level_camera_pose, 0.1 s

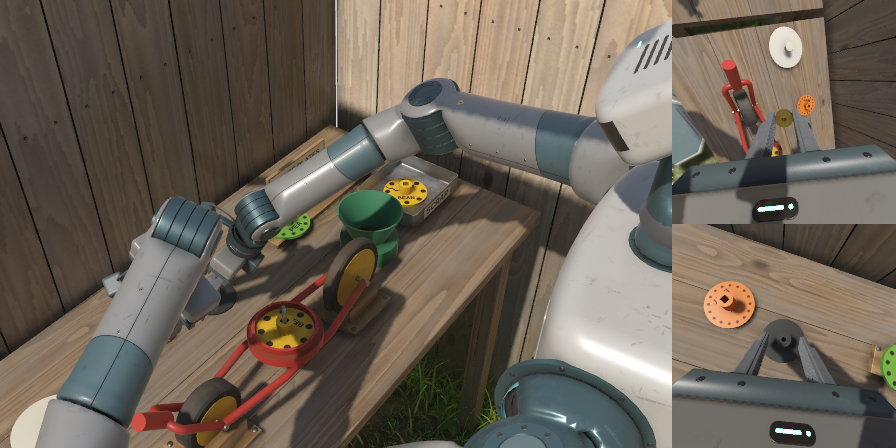R -239 1053 1043, -42 88 21, 46 0 89, 56. L -252 814 743, -29 91 30, -66 -42 63, 31. Base. Camera 1087, 0 65 76, 100 0 0
R440763511458588521546500589056 L437704436471591530434458563031 B500500500

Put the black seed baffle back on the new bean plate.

R439766511458588521545500589056 L437704436471591530434458563000
